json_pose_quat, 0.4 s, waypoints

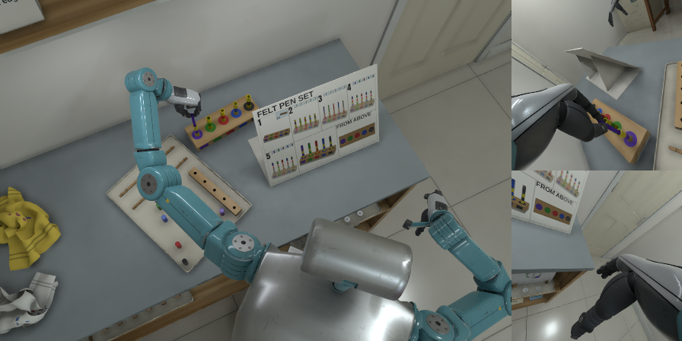R 463 -193 137, 0 1 -100, 100 0 0, 96, tips 15 -12 123, 21 106 124, 4 106 125. L 474 571 183, 2 -4 -100, -57 82 -4, 0, tips 15 -36 124, 16 -55 125, 7 -44 63. Base. Camera -74 121 1384, 35 15 -93, 40 -92 0
{"right": {"position": [0.463, -0.193, 0.137], "rotation": [0.002, -0.707, -0.707, -0.002], "gripper": 0.096, "thumb": [0.015, -0.012, 0.123], "index": [0.021, 0.106, 0.124], "middle": [0.004, 0.106, 0.125]}, "left": {"position": [0.474, 0.571, 0.183], "rotation": [0.002, -0.299, 0.954, -0.021], "gripper": 0.000, "thumb": [0.015, -0.036, 0.124], "index": [0.016, -0.055, 0.125], "middle": [0.007, -0.044, 0.063]}, "base": [0.000, 0.000, 0.000]}

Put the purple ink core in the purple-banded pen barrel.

{"left": {"position": [0.474, 0.571, 0.139], "thumb": [0.016, -0.043, 0.122], "index": [0.017, -0.047, 0.122]}}
